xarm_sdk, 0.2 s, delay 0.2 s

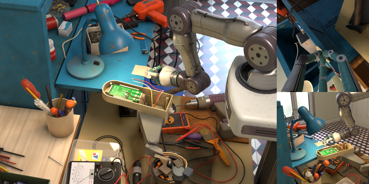R 387 -256 2, 72 -56 -40, 37 81 -46, 1, tips 0 -7 122, 6 4 122, -7 4 122. Camera 310 1024 1103, 7 -73 -68, -99 -13 4
arm.set_servo_cartesian([387.0, -255.7, 1.7, -131.2, 52.1, -162.7])
arm.set_gripper_position(10)
arm.move_thumb(0.0, -7.3, 122.0)
arm.move_index(6.3, 3.6, 121.8)
arm.move_middle(-6.7, 3.9, 121.7)

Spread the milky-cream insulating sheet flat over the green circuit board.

arm.set_servo_cartesian([385.2, -254.0, 16.8, -131.2, 52.1, -162.8])
arm.set_gripper_position(2)
arm.move_thumb(0.0, -6.3, 121.0)
arm.move_index(5.1, 2.7, 121.2)
arm.move_middle(-4.9, 3.0, 120.8)
